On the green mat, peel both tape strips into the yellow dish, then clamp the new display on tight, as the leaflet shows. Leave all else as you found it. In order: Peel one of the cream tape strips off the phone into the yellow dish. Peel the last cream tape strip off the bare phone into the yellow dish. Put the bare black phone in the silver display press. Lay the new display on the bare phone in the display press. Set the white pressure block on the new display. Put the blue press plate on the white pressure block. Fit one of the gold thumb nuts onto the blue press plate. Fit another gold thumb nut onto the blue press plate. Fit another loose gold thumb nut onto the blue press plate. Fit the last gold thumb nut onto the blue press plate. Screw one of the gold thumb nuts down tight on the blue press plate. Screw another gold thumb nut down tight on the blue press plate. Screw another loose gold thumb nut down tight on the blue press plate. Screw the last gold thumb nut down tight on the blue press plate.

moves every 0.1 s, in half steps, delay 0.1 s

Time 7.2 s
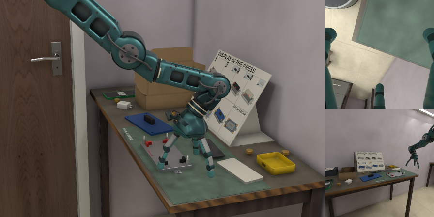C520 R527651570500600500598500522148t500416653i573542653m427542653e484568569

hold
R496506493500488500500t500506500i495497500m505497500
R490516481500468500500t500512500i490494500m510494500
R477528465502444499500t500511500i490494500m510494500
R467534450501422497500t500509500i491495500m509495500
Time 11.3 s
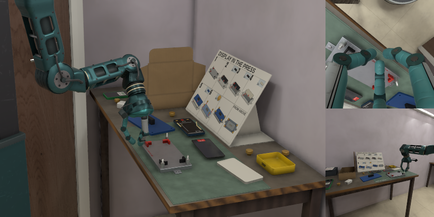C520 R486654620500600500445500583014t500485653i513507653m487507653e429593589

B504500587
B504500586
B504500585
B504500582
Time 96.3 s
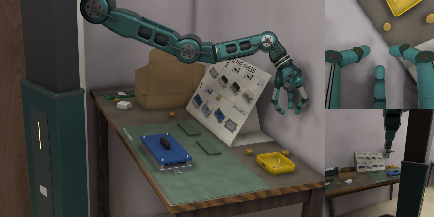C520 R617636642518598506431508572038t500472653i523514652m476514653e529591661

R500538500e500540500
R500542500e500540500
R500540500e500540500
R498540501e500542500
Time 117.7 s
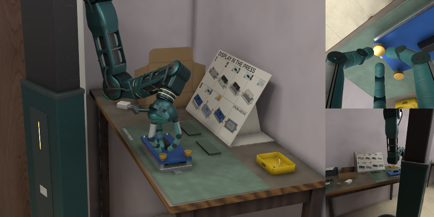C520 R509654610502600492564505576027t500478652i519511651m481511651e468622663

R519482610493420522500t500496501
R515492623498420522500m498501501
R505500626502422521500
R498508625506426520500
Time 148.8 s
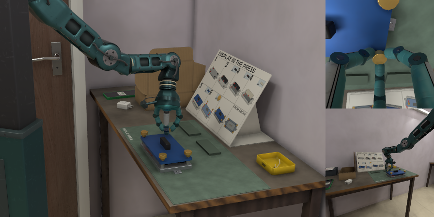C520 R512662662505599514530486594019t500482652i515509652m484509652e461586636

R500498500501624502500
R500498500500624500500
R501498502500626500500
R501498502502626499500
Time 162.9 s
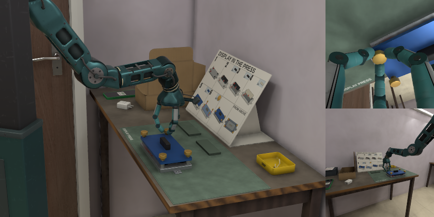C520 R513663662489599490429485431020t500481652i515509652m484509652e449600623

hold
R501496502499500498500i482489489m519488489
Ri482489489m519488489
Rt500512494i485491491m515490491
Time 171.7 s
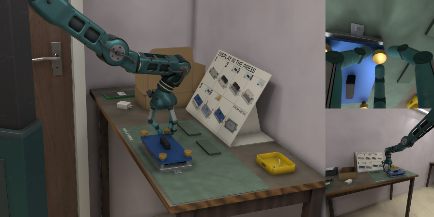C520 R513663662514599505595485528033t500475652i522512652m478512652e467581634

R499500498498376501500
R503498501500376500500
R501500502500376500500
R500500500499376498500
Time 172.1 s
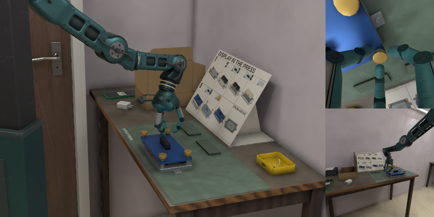C520 R513662662505599514537485592033t500475652i522512652m478512652e463584636

R500500500499376498500
R501500502499376498500
R501500502500374500500
R501500502500376500500
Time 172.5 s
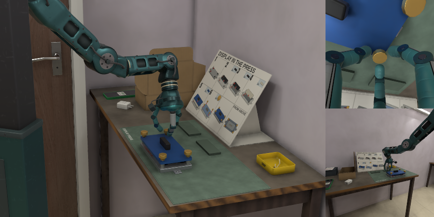C520 R513662662492599513451485586033t500475652i522512652m478513652e455592633

R500500500499376498500
R500502500501376497500
R500502500502378499500
R500500500500380500500
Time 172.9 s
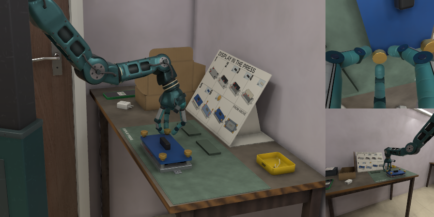C520 R513663662485599502402485515033t500475652i522512652m478513652e449599627

R500500500500392500500
R501500502502434499500
R500500500502476499500
hold
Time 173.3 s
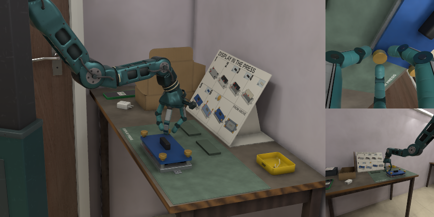C520 R513662662487599495407486466033t500475652i522512652m478513652e448600625

hold
hold
R500500500500502500500
R500500500500510500500t500506500i495497500m505497500
R499500498500526500500t500511500i490494500m510494500
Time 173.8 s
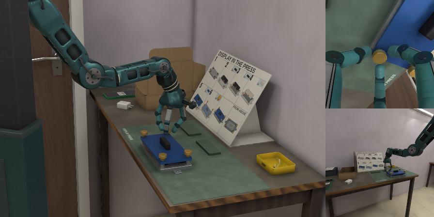C520 R513662662487599495407486467033t500475652i522512652m478512652e447600625

R499500498500564500500t500503499i498499499m502499499
R499502498500602500500t500506497i491495495m509495495
R499502498498622501500t500514492i483490489m517490489
R499500498498624501500t500519490i478487486m523487486
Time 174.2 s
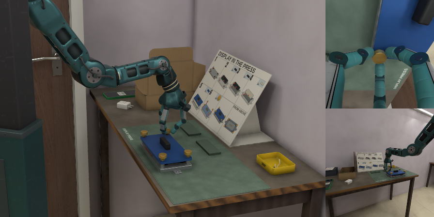C520 R513663662486599503403486519022t500480652i516509651m483510651e449598628

R499498498500624500500t500518491i480488488m521487487
R499498498500626500500
R499498498500624500500
R500498500498624501500
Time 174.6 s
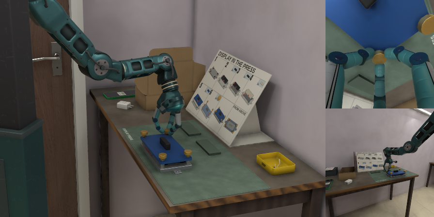C520 R512663662493599513455485588020t500481651i515509651m484509651e455592633

R498498501498624501500
R498498501500624500500
R500498500500624500500
R500498500501624502500
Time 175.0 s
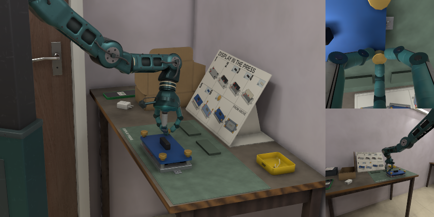C520 R512663662505599513530486594020t500481651i515509651m484509651e462585636

R500498500501624502500
R500498500502624499500
R500498500502624499500
R500498500502626499500
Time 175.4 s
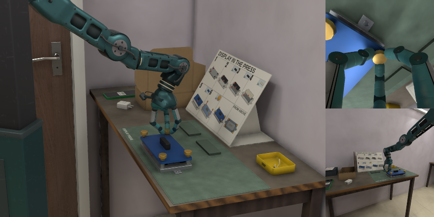C520 R512663662513599504592486536020t500481651i515509651m484509651e467580635

R501498502502626499500
R501498502502624499500
R503498501502626499500
R502498499504626498500
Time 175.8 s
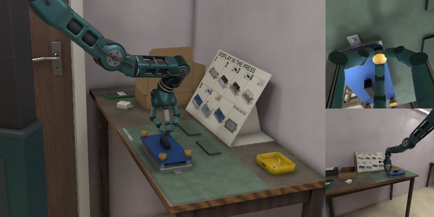C520 R512663662511599490580485441020t500481651i515509651m484509651e462589628

R502498499503626496500
R502498499501624497500i480487487m520487487
R502498499501626497500m520487487
R502498499501626497500m520487487
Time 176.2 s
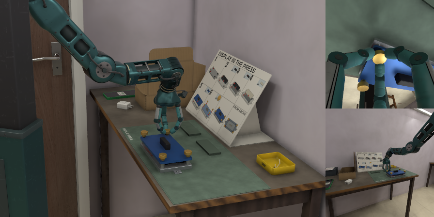C520 R513663662499599485504485401020t500481651i515509651m484509651e454597624

R502498499501624497500i480487488m520487488
R502498499500616496500i480487487m520487487
R502498499500576496500i480487487m520487487
R500498500500532496500i480487488m520486487
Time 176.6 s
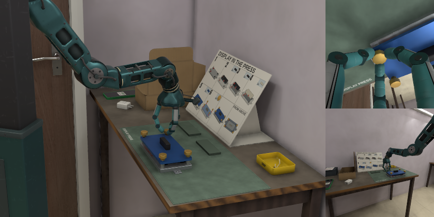C520 R513663662489599489434485426020t500481651i515509651m484509651e449600623

Ri480487488m520486487
Ri480487488m520486487
Rt500514493i484489490m516489490
R500498500500492500500t500505498i494496497m506495497
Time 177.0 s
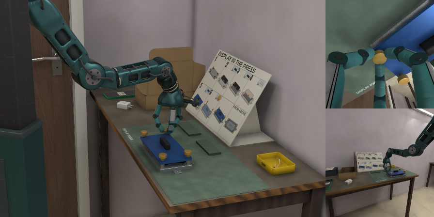C520 R513663662489599491425486436020t500481651i516509651m484509651e448601623

R500498500502478499500t500499500i501500500m499500500
R500498500504448498500t500499500
R497500499504418495500t500499500i501501500m499501500
R499500498509402495500t500498500i501501500m498501500
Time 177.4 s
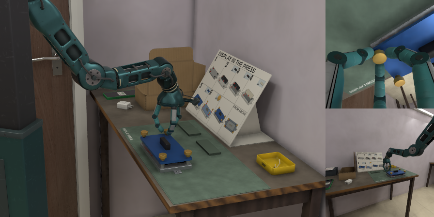C520 R513663662492599490438487423024t500479652i517510652m483510652e448601623

R499502498510398497500i502501500
R502500499509398500500
R500502500510398502500t500499500i502501500m498501500
R502500499511398503500t500498500i502501500m498501500
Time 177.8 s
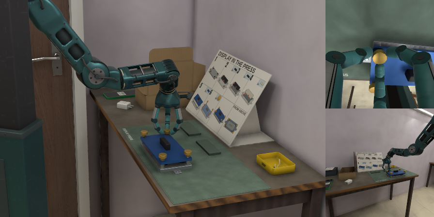C520 R512663662501600494514494401028t500477652i519511652m481511652e456596621

R502500499509404504500i502501500
R502498499506436503500i502501501m498501501
R500498500501474502500t500499501
hold
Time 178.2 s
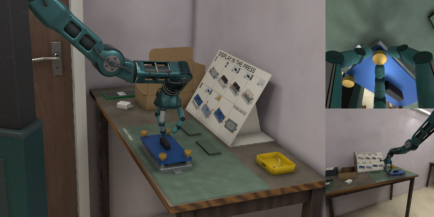C520 R513663662500600500564500423032t500475652i521512652m479512652e465588624

R498500501500500500500
hold
hold
R502500499
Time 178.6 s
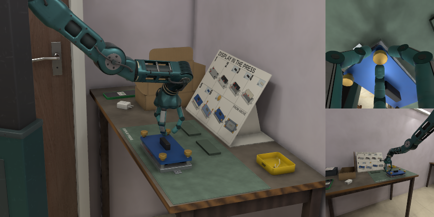C520 R512663662500600500565500424034t500475653i522513653m478513653e465588624

hold
R500500500500502500500t500506500i495497500m505497500
R500500500500506500500t500511500i490494500m510494500
R500500500500510500500t500508497i491495496m509495496
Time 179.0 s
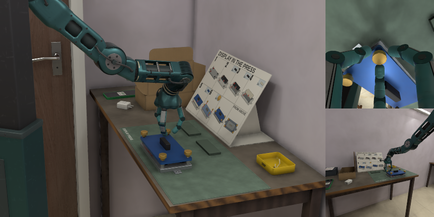C520 R513663662500600500564500423028t500478653i520511653m480511653e465588624

R500500500500514500500t500518490i478487486m522487486
R500500500500530500500t500528482i467481473m533481473
R500498500500558500500t500531480i464479469m536479469
R500496500499578498500t500530481
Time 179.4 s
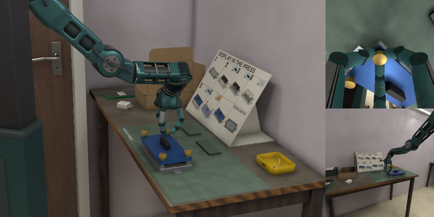C520 R513664662500600500554500416019t500482651i515509651m485509651e462591623

R500496500499586498500
R500496500500586500500
R500496500502588499500
R500496500502574499500
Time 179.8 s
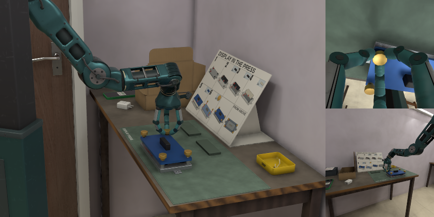C520 R513664662500600499499499400018t500483651i515509651m485509651e452599619

R500496500501540497500
hold
R500496500500504500500
hold
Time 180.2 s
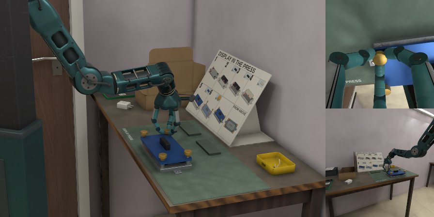C520 R513664662500600500468500405018t500483651i515509651m485509651e446603618

hold
hold
hold
R499492498
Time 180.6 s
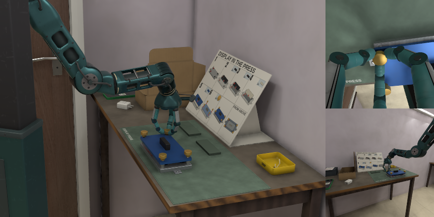C520 R513664662500600500468500405018t500483651i515509651m485509651e447603618

hold
hold
hold
R499492498500532500500
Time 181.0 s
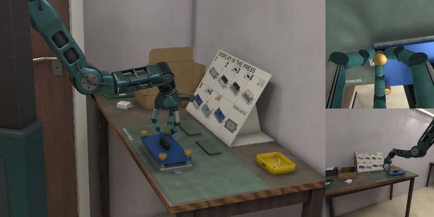C520 R513664662500600500467500405018t500483651i515509651m485509651e446603618

R499492498500556500500
R500492500499544498500
R500492500499520498500
hold
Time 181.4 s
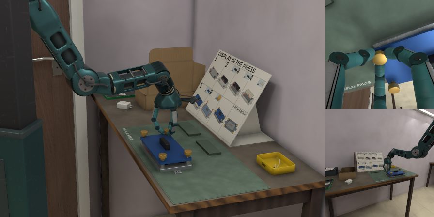C520 R513664662500600499445499416018t500483651i515509651m485509651e443604618

hold
R499494498500532500500
R499494498500558500500
R499492498502546499500
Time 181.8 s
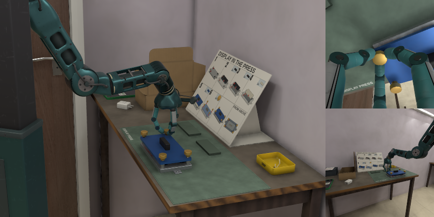C520 R513664662500600499439499421018t500483651i515509651m485509651e443604618

R500494500
R500494500499506498500
hold
hold
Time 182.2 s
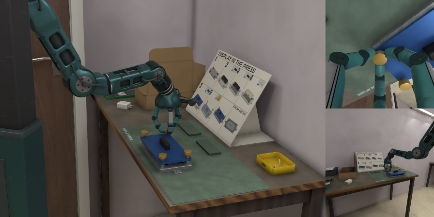C520 R513663662500600500424500435018t500483651i515509651m484509651e441605619

R499494498500502500500t500523487i472483480m529483479
R499492498t500508497i489494495m511494495
Rt500499500i501500500m500500501
R499488498500496500500t500499500m499500500
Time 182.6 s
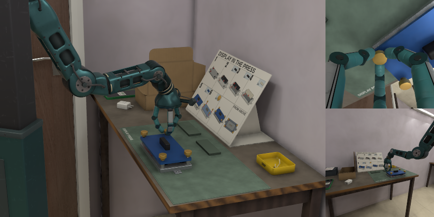C520 R513663662500600500424500435020t500482652i516509652m484509652e441605619

R499474498500472500500t500499499i501501499m499500499
R499460498500444500500t500498499i501501499m499500498
R507454496503432492500t500495500i505503500m496502499
R515454494504428482500t500494501i505503501m495503501
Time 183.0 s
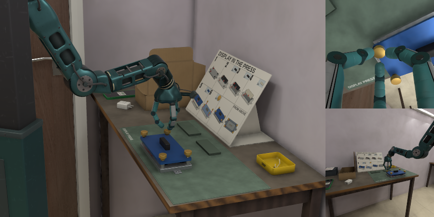C520 R513655662503600501449502414026t500478651i518511651m482511651e443604618

R528462490502420478500
R540468486498410479500i503502501m497502501
R547478482493406479500t500499500
R549486481490406481500t500499500
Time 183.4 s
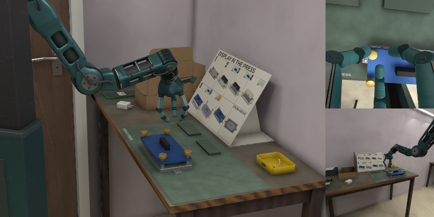C520 R521648659517598506509505401035t500474652i523513652m477513653e451601616

R549490481486404482500
R545490478483404482500
R540492477482404483500
R535492477481404485500
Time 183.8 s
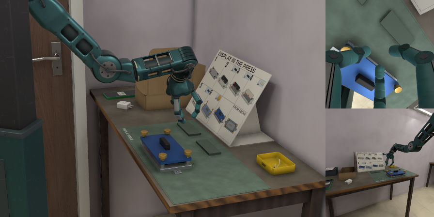C520 R531647654525596510570489430036t500474652i523513652m477513653e465589618

R533492476479406486500
R528494476476406485500
R524494476475406486500
R519492476474404489500
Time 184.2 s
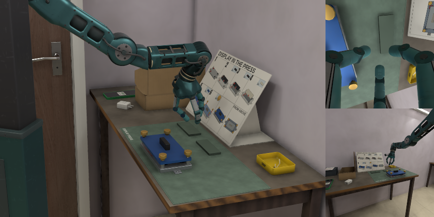C520 R537646649527596512596474492037t500474652i523513652m477513653e476577622

R517492473474404489500
R515494472474406489500
R510494472474406489500
R507494471475406491500
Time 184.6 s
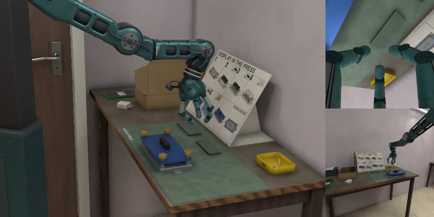C520 R540644644525596513581472552037t500474652i523513652m477513653e478572624

R504496469473406492500
R503496467474404493500
R497496465477404494500
R494496463478404496500
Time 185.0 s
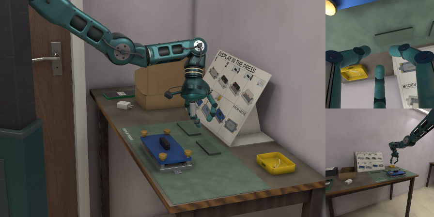C520 R541643637521597512527482595037t500474652i523513652m477513653e472580624

R488498461478404498500
R485498458479404500500
R480498454481404503500
R477500453483404507500
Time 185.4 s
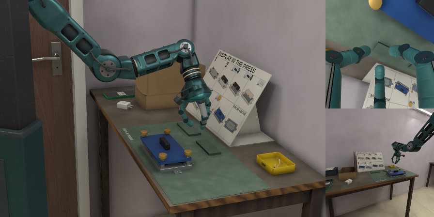C520 R537642627513599510451498587037t500474652i523513652m477513653e459595617

R473506453485404510500
R470512452489404513500
R472524456491406518500
R478534462495414521500
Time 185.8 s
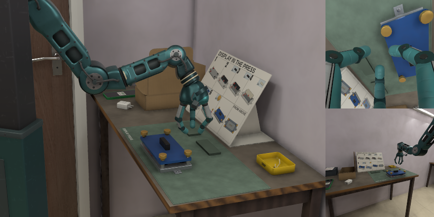C520 R531645618498600505407496536037t500474652i523513652m477513653e453601609

R485534476497438520500
R494526489499466514500
R499514498499486507500
hold
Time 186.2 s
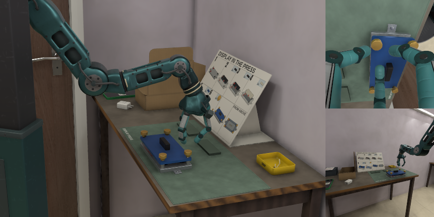C520 R529651614486599501401486507037t500474652i523513652m477513653e454600607

hold
R498500501500500500500
R500504500
R503518501
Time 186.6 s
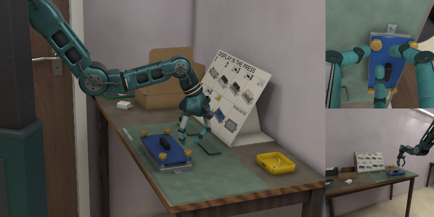C520 R529651614486599501401486506037t500474652i523513652m477513653e455600607

R503532501
R500538500
R500534500
R500528500
